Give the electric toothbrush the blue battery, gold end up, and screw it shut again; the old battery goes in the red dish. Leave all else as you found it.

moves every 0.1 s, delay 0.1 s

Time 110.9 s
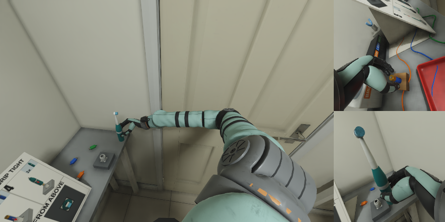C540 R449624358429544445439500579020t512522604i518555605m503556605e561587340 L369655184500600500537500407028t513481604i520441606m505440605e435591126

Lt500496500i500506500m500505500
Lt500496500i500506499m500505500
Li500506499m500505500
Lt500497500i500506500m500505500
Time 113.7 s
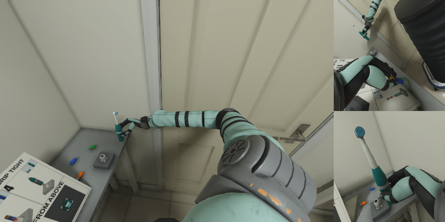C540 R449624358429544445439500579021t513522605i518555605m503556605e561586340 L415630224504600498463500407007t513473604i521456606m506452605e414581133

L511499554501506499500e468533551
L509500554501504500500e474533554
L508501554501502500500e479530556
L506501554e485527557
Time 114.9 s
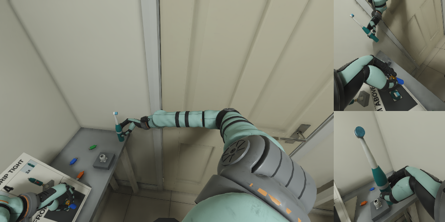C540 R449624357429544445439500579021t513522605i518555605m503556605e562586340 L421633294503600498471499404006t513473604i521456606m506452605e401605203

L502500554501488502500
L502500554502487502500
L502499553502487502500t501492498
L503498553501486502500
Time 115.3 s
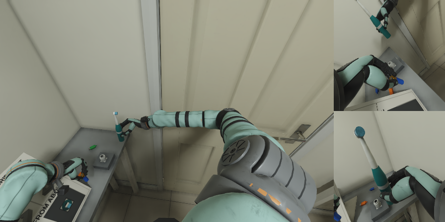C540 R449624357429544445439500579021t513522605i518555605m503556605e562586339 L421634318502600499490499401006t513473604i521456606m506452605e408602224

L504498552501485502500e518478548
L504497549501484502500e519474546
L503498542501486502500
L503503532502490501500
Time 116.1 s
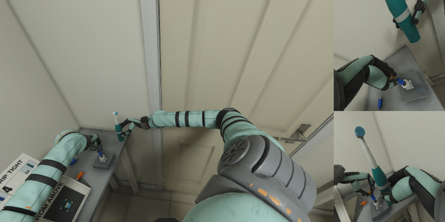C540 R449624357429544445439500579021t513522605i518555605m503556605e561586339 L423639345500600500518499402006t514473604i521455606m506452605e422590248

Lt500495499i499502499m499504499
hold
Lm500504498
hold
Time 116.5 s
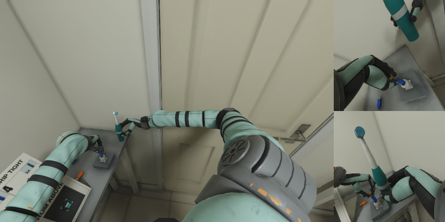C540 R449624357429544445439500579021t513522605i518555605m503556605e562586339 L423640345500600500518500402007t514473605i520455605m505452606e422591248

hold
L499498497
hold
hold
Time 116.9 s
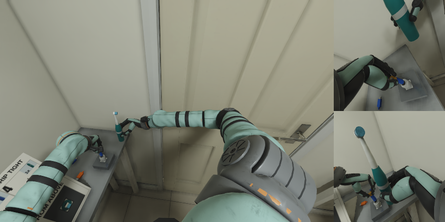C540 R449624357429544445439500579021t513522605i518555605m503556605e562586339 L423640344500600500518500402007t514473605i520455605m506452605e422591248

hold
L500500498
L500502498
L500502498
L500502498
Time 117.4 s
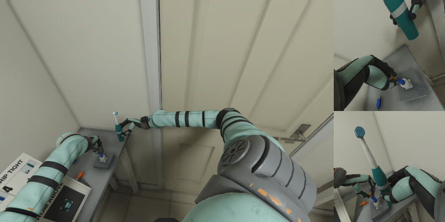C540 R449624357429544445439500579021t513522605i518555605m503556605e561586339 L423641344500600500518500402007t514473605i520455605m506452605e422591248

L500502498
L500501498
L500501498
L500501498
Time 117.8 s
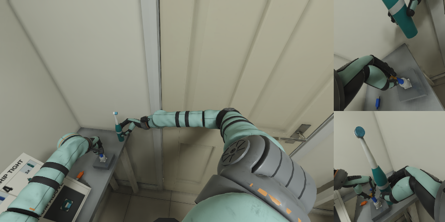C540 R449624357429544445439500579021t513522605i518555605m503556605e561586339 L423642344500600500518500402007t514473605i520455605m506452605e423591248

hold
hold
hold
L500503500497500500500
L500508501494500500500
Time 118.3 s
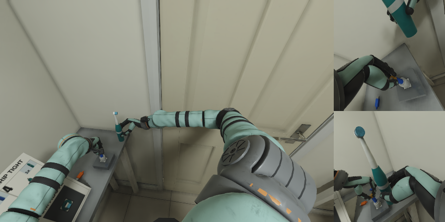C540 R449624357429544445439500579021t513522605i518555605m503556605e562586339 L422643344500600499518499402007t514473605i520455605m506452605e424590249

Rt504526490 L501509500t500493498e509487513
L500508499t500492497e504491507
L499508498500500500500t500491497m499504498e504495505
L500507497i499503499m499505498e505498504
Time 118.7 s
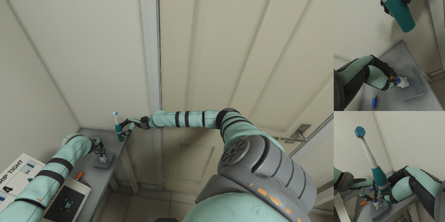C540 R449624357429544445439500579021t513522605i518555605m503556605e561587339 L422648345500600494518494402006t514472604i521455605m506452605e427587252

L500503498
hold
hold
hold
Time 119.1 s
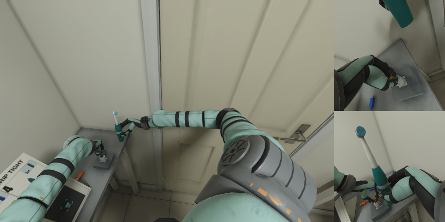C540 R449624357429544445439500579020t513523604i518555605m503556605e561586339 L422650345500600494518494402006t514472604i520455606m505452605e428587253

Lt500496499i499502499m500502499
Lt500501500i500501500m500501500
Li500499500m500499500
Lt500501500i500498500m500498500
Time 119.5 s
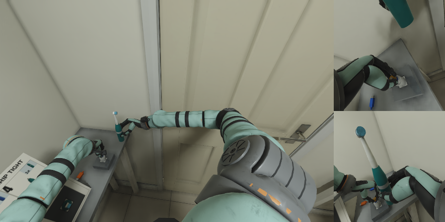C540 R449624357429544445439500579020t513523604i518555605m503556605e561586339 L422650345500600494518494402008t514473604i521454606m505452606e428587253

Lt500502500i500497500m500497500
Lt500503500i500497500m500497500
Lt500508500i500488500m500491500
Lt499509500i500486500m500489500
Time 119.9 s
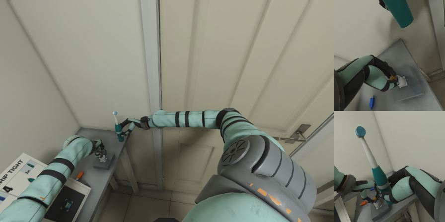C540 R449624357429544445439500579020t513523604i518555605m503556605e561586339 L422650345500600494518494402014t514476604i521451606m505449606e428587253

Lt499506500
hold
hold
hold
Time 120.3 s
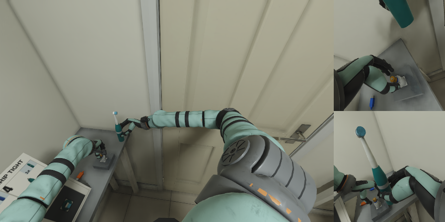C540 R449624357429544445439500579020t513523604i518555605m503556605e561586339 L422650345500600494518494402032t513483604i521438606m505438606e428587253

hold
L501497497e497496501
R495499496 L500490497e491493500
R486501491 L500480498e487491499
R477504487500501500500 L498470495e479490494
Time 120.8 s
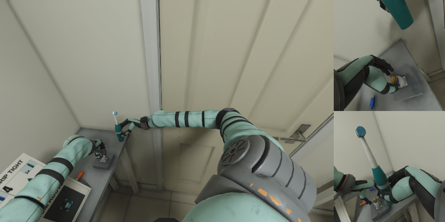C540 R447624356429544445439500579020t513523604i518556605m503556605e559586340 L422647345500600494518494402033t513483604i521438606m505438606e423584252

R470505484500502500500 L494462490501501498500e471491488
R467506482500502500500 L489460482502501496500
R466506482501502500500 L484462474502502494500
R468507482501502499500e462489507 L481464469502503494500e467501470
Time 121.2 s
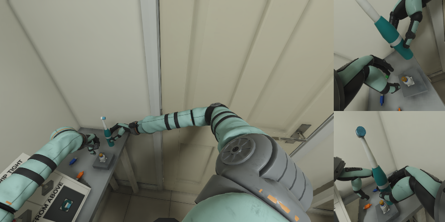C540 R434627350427543447441500581020t513523604i518556605m503556605e545581345 L419632340503600496517496401033t513483604i521438606m505438606e408582243

R471509484500502499500e465497501 L480464468502503494500
R479512488e474506496 L481466469502502494500
R491514494501501500500 L483468472502502494500
R499512498t502526490i499482493 L486474477502502495500
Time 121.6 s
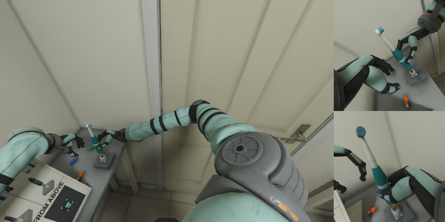C540 R424633345427544448442500582020t513523604i518556605m503556605e535584344 L412618328512599500513499401033t513483604i521438606m505438606e397581230

L490480483501502496500
R501500499 L494487489500501497500
hold
L499498498
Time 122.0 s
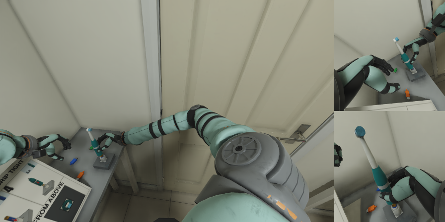C540 R423636345426544449443500582020t513523604i519555605m503556605e535586343 L407611322516599501511500401033t513483604i521438606m505438606e393579226

hold
hold
R501502500500500498500
R501507501500500497500
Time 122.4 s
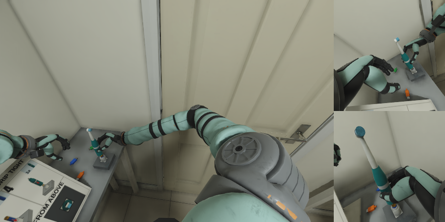C540 R423636345426544449443500582020t513523604i519555605m503556605e534585343 L407611322517599501511499401033t513483604i521438606m505438606e393579226

R501509500500500498500
R501509499
R501509499
R501508498
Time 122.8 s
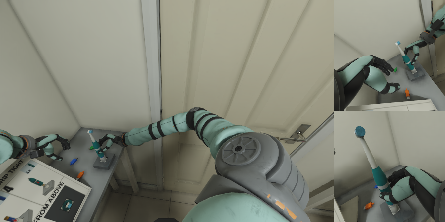C540 R424641346428546449443502582020t513523604i519555605m503556605e534590341 L407611322517599501511499401033t513483604i521438606m505438606e393579226

R501504499
hold
R500499498
hold
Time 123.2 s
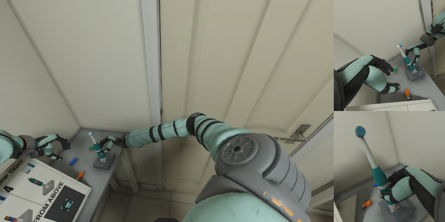C540 R424643346428546449443502582020t513523604i519555605m503556605e534592340 L407611322517599501511499401033t513483604i521438606m505438606e393579226

hold
hold
R499497496500503500500
R500497497500508500500
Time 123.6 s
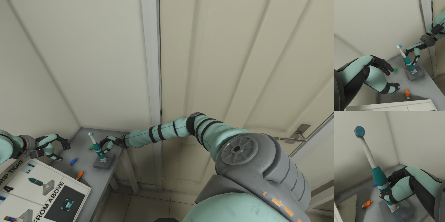C540 R423643345427546450444502583020t513523604i519555605m503556605e533590341 L407611322517599501511499401033t513483604i521438606m505438606e393579226

R501498498500515500500
R502498497500521500500
R502498496500528500500
R502499494500534500500
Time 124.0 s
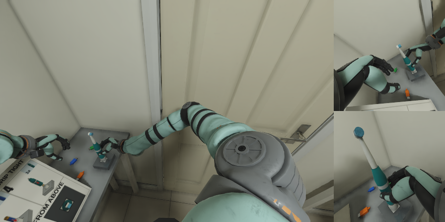C540 R424642345414545474472502596020t513523604i519555605m503556605e527582344 L407611322517599501511499401033t513483604i521438606m505438606e393579225

R502499493500536499500e469510488
R500499493500537499500e463512483
R498499493500537499500e458515477
R498499493500537500500e455513472
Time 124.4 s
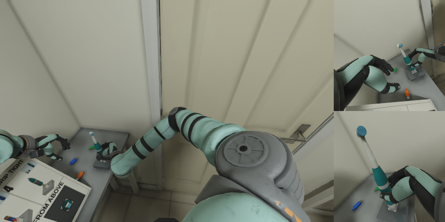C540 R424643345414546522526502597020t513523604i519555605m503556605e512586337 L407611322517599501511499401033t513483604i521438606m505438606e393579226

R498498493501538500500e455515465
R497498493501537500500e460519459
R498499493500532500500e467516460
R499499495500524500500
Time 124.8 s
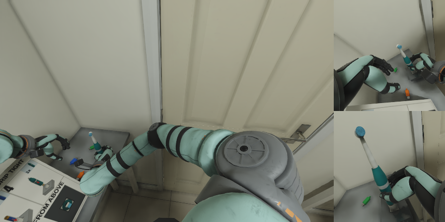C540 R424643344437546562571502571020t513523604i519555605m503556605e496593322 L408611322517599501511499401033t513483604i521438606m505438606e394579226

R500498497500514500500
R501498498
hold
hold
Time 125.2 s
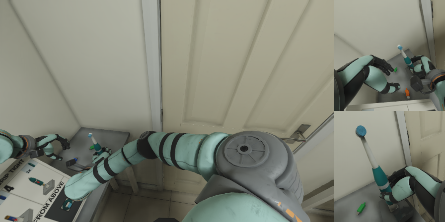C540 R424643344445546569579502561020t513523604i519555605m503556605e492593318 L407611322517599501511499401033t513483604i521438606m505438606e393579226

hold
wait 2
R502499500
hold
hold
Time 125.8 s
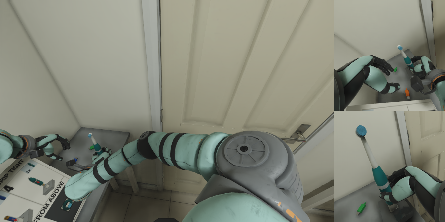C540 R424643344445546569579502562020t513523604i519555605m503556605e492593318 L407611322517599501511499401033t513483604i521438606m505438606e393579226

hold
Rt501514496i499491497m500496499
Rt499500500i500499500m500499500
R501498499500499500500t500499500i500501500m500501500
R501498500500497500500t500499500i500501500m500502500
R502499501499489499500t500499500i500502500m500503500
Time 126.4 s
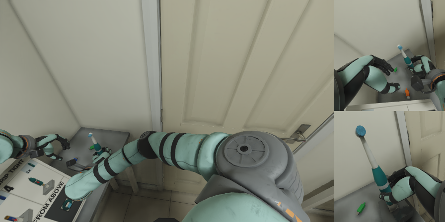C540 R424643344444546569578502563024t513520605i519557606m503557606e493593319 L407611322517599501511499401033t513483604i521438606m505438606e393579226

R503498503498479499500t500498500i500503500m500503500
R504498505499469498500t500494500i500506500m500505500e540500533
R504498505499462498500t500495500i499504500e548496536
R503498505499459498500t500497500e551492533
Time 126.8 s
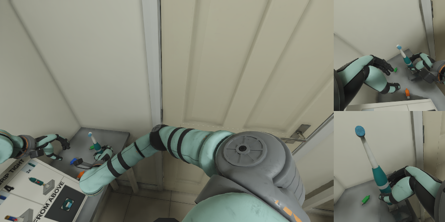C540 R424643345425549544551501586032t513517605i519561606m503561606e509593332 L408611322517599501511499401033t513483604i521438606m505438606e393579226

R502498505500458498500e549487528
R501498504500458500500t500501500e543484523
R500498504500458501500
R500498504500458502500
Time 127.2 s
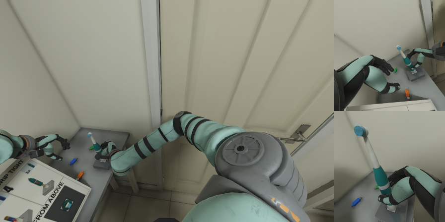C540 R423643345414551493492500600035t513515605i518563606m503563606e526587341 L407611322517599501511499401033t513483604i521438606m505438606e393579226

R499496503499458503500
R498497502498462503500
R500501504498466501500
R503503506498470501500
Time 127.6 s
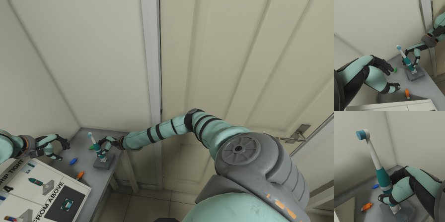C540 R422642345431548445438500578034t513516605i518563606m503563606e533597336 L407611322517599501511499401033t513483604i521438606m505438606e393579225

R503502503498473502500
R500499499498479502500
R499498498499490501500
R500499498500497500500
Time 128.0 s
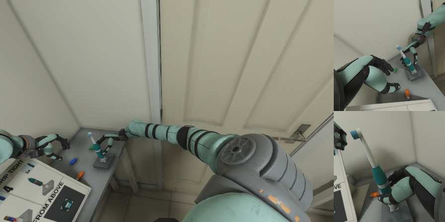C540 R423643346453544423415500552034t513516605i518563606m503563606e522601331 L407611322517599501511499401033t513483604i521438606m505438606e393579226

hold
hold
R502497498t500506500i500494500m501494500
Rm501489500
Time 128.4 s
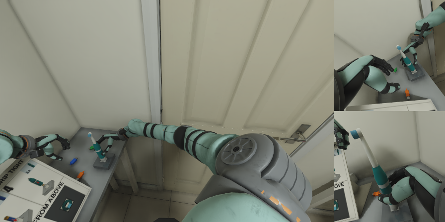C540 R423643345454544423414500551034t513516605i518562606m503563606e522600331 L407611322517599501511499401033t513483604i521438606m505438606e393579226

R501497499500501500500t500506500i500494500m500494500
Ri500494500m500497500
Rt500511497i500494498m500497498
R501498498500502500500t502521494i499488496m500493497
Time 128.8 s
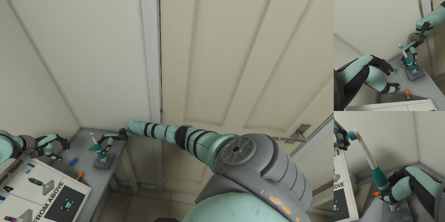C540 R424642345453544423415500552024t513520605i518556606m503557606e523600331 L407611322517599501511499401033t513483604i521438606m505438606e393579226

R501498498500510500500t503528489i499484494m500491496
R502498497500518500500
R504498497500523500500t503527490i500482494m501489496
R503497495501525500500t503525490
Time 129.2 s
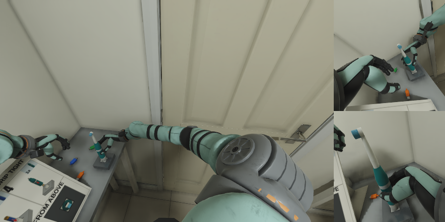C540 R423642345440544433426501567020t513523604i517556605m503557605e533602332 L407611322517599501511499401033t513483604i521438606m505438606e393579225

R500496493500527502500e505464526
R502497494500530502500e488459526
R504499497500532500500e483475513
R503501497500534499500e480496499
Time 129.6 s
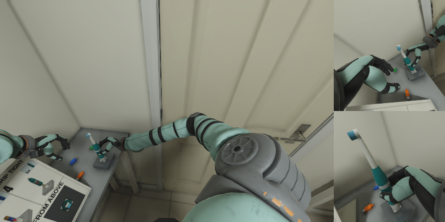C540 R423642345417543465460499592020t513523604i519555605m504557605e532588341 L407611322517599501511499401033t513483604i521438606m505438606e393579226

R501500495500535499500
R500499494500536499500
R499499493500536499500
R499499494500536499500e458517475
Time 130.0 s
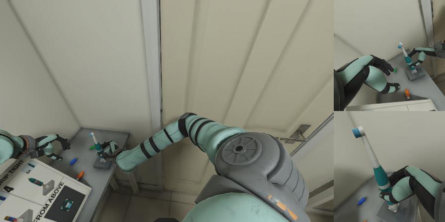C540 R424642345411544510512500599020t514523604i519554605m504556605e521595335 L407611322517599501511499401033t513483604i521438606m505438606e393579226

R498499494500536500500e453511472
R496499494500536500500e450507467
R496499494500534499500e451502464
R498498495500529499500
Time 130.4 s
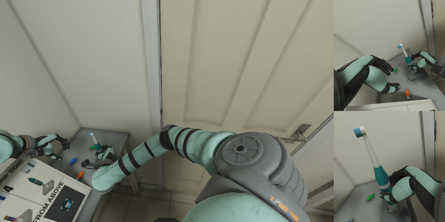C540 R424642344428544554560500580020t514523604i519555605m504556605e502597323 L407611322517599501511499401033t513483604i521438606m505438606e393579226

R499497496500522500500
R500498497500512500500
hold
Rt502522493i498486495m500491497
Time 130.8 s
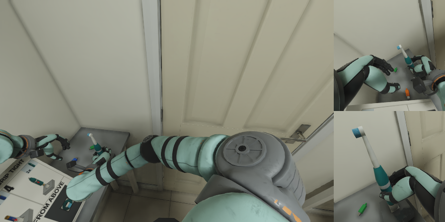C540 R424642344444544571579500562020t514523604i519554605m504556605e494597316 L408611322517599501511499401033t513483604i521438606m505438606e394579226

Rt501519494i498488496m500492497
Rt501513497i499492498m500495499
Rt500503500i501498500m500499500
Rt500500499i501500500m500501500
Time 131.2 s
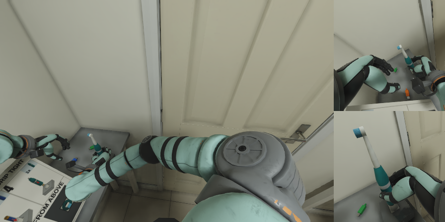C540 R424642344444544571579500562021t514522605i518555606m504556606e493597316 L407611322517599501511499401033t513483604i521438606m505438606e393579226

R501498499500499500500t500500499i501501500m500501500
R502498500499496500500t500499499i500502499m500502499
R503498501499487499500t501499500i500502500m500503500
R503498503499477498500t500495500i500507499m500506499
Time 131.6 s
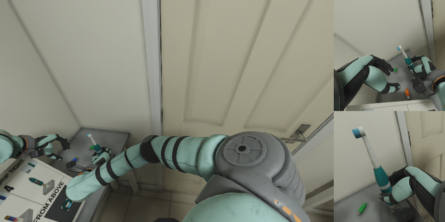C540 R424642344441545567575500566025t513520604i519557605m504559605e498597319 L408611322517599501511499401033t513483604i521438606m505438606e394579226

R504498504499468498500i499506500m500504500e544500534
R504498505499462499500t499497500i499504500e551494537
R504499505499459499500e552490534
R503498504499458499500e549484529
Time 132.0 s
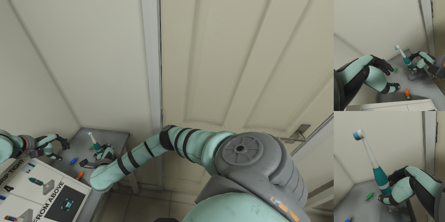C540 R424642345418547531535499594035t513516604i518563605m504563605e517595334 L407611322517599501511499401033t513483604i521438606m505438606e393579226

R501498504500458499500e541480524
R500498504500458500500
R500498504499457501500
R499496503498458502500
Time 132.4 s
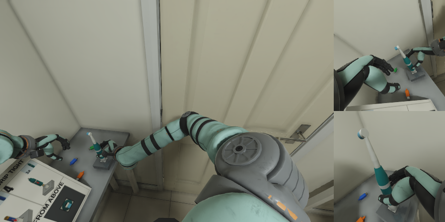C540 R423642345415548478474499597035t513516604i518563605m504563605e531588341 L407611322517599501511499401033t513483604i521438606m505438606e393579226

R499498503499462502500
R501502504499467500500
R503503505498471499500
R501500502498474501500
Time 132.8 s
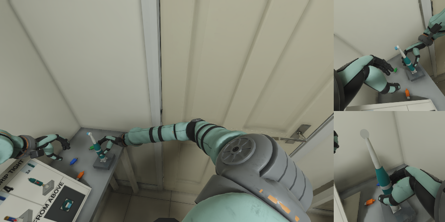C540 R423642345439546436428500569035t513516604i518563605m504563605e530601333 L407611322517599501511499401033t513483604i521438606m505438606e393579226

R499499499499481502500
hold
R501498498500498500500
hold
